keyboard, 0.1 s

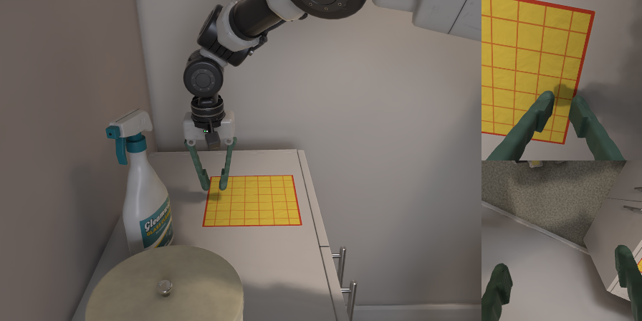R 461 127 789, 0 100 0, -82 0 -57, 124. L -72 459 766, 1 100 8, -100 1 2, 20. Camera 1298, -1 47 88, 100 3 0

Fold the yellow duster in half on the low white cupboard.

-
